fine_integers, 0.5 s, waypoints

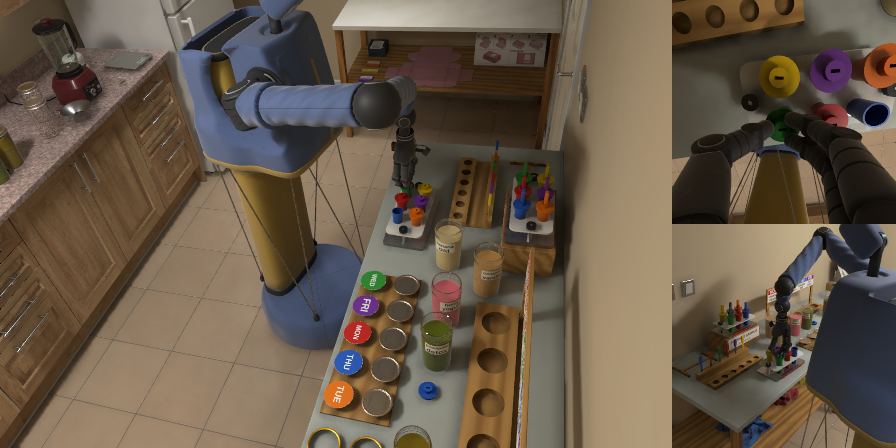R 487 22 132, 0 0 -100, 3 -100 0, 13, tips 0 -25 177, 15 10 177, -15 11 177. Base. Camera 1188 -1379 1397, -44 59 -68, 86 50 -11
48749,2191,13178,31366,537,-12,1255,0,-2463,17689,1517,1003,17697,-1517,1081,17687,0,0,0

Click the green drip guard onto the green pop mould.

48687,2207,11386,31354,518,-35,56,0,-1107,17211,1517,326,17445,-1517,327,17458,-2,4,1
